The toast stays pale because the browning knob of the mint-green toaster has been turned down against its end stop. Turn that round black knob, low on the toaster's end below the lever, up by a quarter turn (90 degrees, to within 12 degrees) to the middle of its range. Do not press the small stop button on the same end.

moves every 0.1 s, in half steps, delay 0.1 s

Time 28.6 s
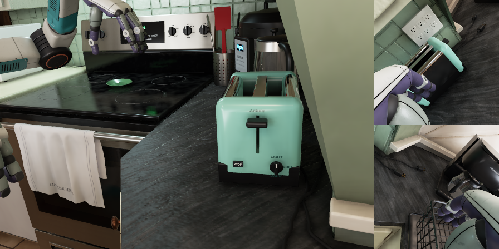C522 R443535318500600500592500462093t515490622i521603619m504605623r487605619l472601598e360521282 L456524433500600500408500539093t515510622i521397619m504395623r487394619l472398598e393527492

hold
Lt507496501i500497499m500499500
Lt534477501i501491496m500490498r500496499
Lt556447489i503477487m500481494r498486493l497496497
Lt551422469i505471479m500465482r497476485l494491493
Lt515414455i504474478m500470481r496471477l491485487
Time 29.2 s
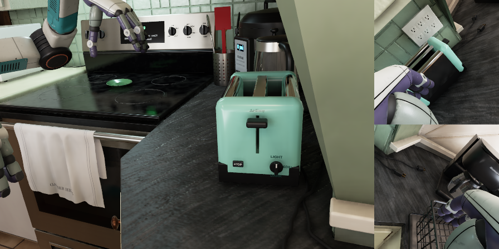C522 R443535318500600500592500461093t515490622i521603619m504605623r487605619l472601598e360521282 L456524433500600500408500539088t549489623i522386614m504385621r487389617l471398598e393527492

Lt488436462r497478481l492485485
Lt478464479i501497497m501491492r498493493l495494494
Lt486487493i499505505m500496497r499498498l498498498
Lt493505505i493527521m499518514r500506506l499501501
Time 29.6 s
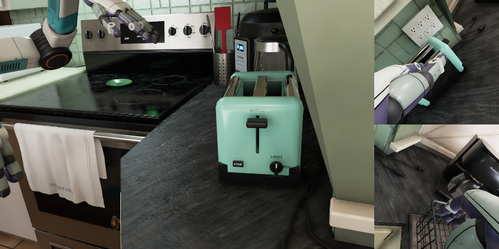C522 R443535318500600500592500461093t515490622i521603619m504605623r487605619l472601598e360521282 L456524433500600500408500539028t564401577i526361594m504355602r483361596l462381584e393527492

Lt492522511i491556527m499566522r502545522l501519514
Lt484536511i493575518m501596499r506589508l509557516
Lt472543500i498559506m503586470r508594476l516576495
Lt473536496i500532498l516564473
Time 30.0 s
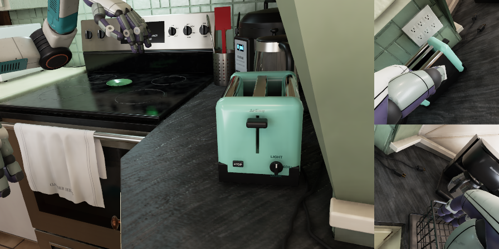C522 R443535318500600500592500461093t515490622i521603619m504605623r487605619l472601598e360521282 L456524433500600500408500539000t550418587i517415623m502416623r485407619l464404600e393527492

Lt482521494m502516479l513529475
Lt492510497i500502500m500504493r501505491l508508485
Lt497502497i500502499r500503493l503502493
R498498500 Lt498502499i500503499r500502495
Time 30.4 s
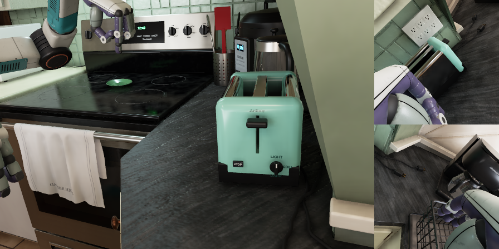C522 R443535318500600500592500461093t515490622i521603619m504605623r487605619l472601598e360521282 L456524433500600500408500539000t524453582i517445621m506463588r491467583l479466576e393527492

Re502502500 L500506500t498502498i501504499l500501497e504512497
R500496500 L500514500l500500499e509522492
Re505508503 L500520500t499501499e507528494
Re507512503 L500522500e505530497
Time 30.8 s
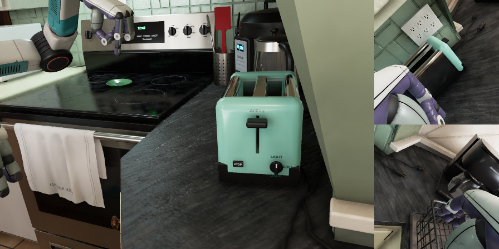C522 R443535318500600500592500461093t515490622i521603619m504605623r487605619l472601598e360522282 L456526433500600500408500539000t522455580i518449620m506464587r491469578l480468571e394530492

Re509516502 L498528500e507536496
Re509516502 L500532500e507540496
R498496500e509516502 L500536500e507542496
Re511516502 L498538500e507544496
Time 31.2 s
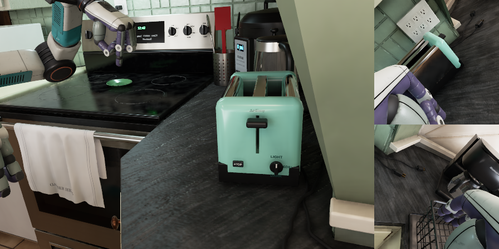C522 R444535318500600500592500461093t515490622i521603619m504605623r487605619l472601598e362525283 L457532433500600500408500539000t522455580i518450619m506464587r491469578l481468571e395538491

Re511518504 L498540500e507548496
Re511516504 L500540500e506544499
Re511516504 L500540500e506542499
Re511518506 L498538500e507544496
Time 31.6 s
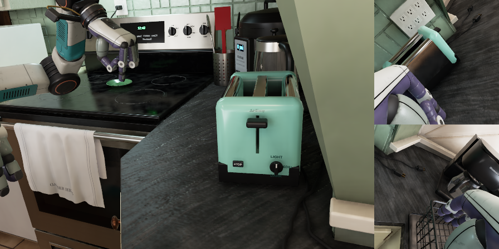C522 R443534318500600500592500461093t515490622i521603619m504605623r487605619l472601598e365529283 L457541433500600500408500539000t522455580i518450619m506464587r491469578l481468571e397548491

R500500500e511516504 L498534500e506540499
Re509514504 L498532500e508538498
Re509514504 L498528500e509536496
Re507512505 L498522500e505528497
